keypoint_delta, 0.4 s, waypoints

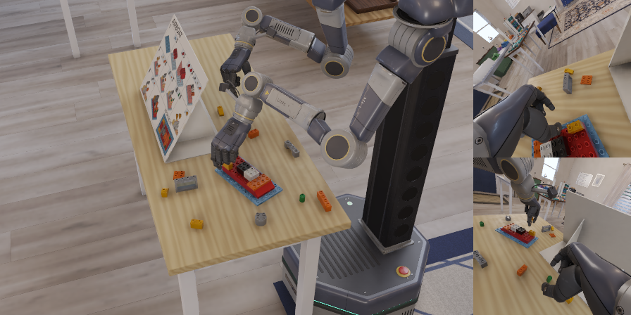R -6 1000 1461, 15 92 -35, -68 -17 -72, 23, tips 15 20 124, 15 74 125, 6 44 74, -10 40 66, -21 39 59. L -55 1034 1172, -1 100 0, 70 1 72, 16, tips 15 -25 124, 15 -69 125, 7 -43 71, -10 -41 62, -22 -40 56. Base. Camera 1111, -1 66 75, 100 2 0

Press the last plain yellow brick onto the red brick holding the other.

R500500500496499497502501503t500500500i500500500m500500500r500500500l500500500 L435503353487501509517501491t500500500i499500500m500499503r500501504l501501504 B500500500
